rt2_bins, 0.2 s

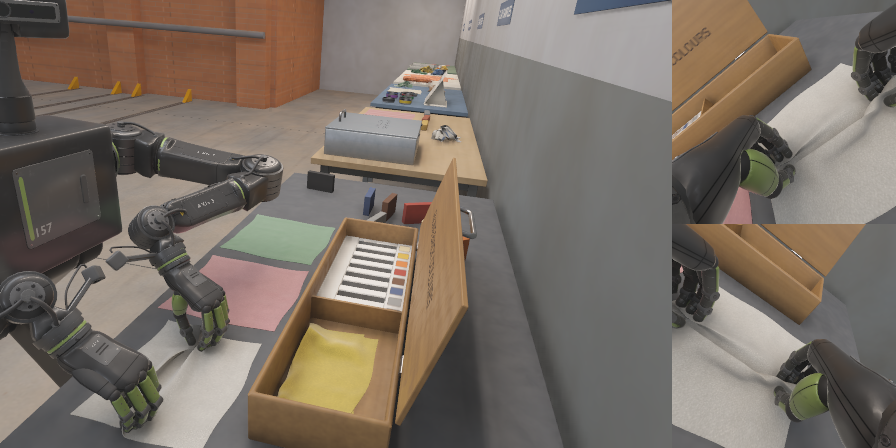R 385 -179 813, 5 10 -99, 99 12 6, 8, tips 16 39 120, 21 60 123, 4 65 123, -12 63 121, -28 66 109. L 382 -15 814, 5 -11 -99, -100 5 -5, 10, tips 16 -36 122, 21 -60 124, 4 -62 124, -12 -61 122, -28 -61 109. Base. Camera 804 -595 1357, -27 88 -39, 94 32 7

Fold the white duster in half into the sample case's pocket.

0 128 128 128 128 128 128 225 128 123 130 128 129 129 128 128 129 128 127 128 128 127 128 128 128 128 128 128 128 215 128 129 129 128 128 128 128 128 129 128 128 128 128 128 128 128 128 128
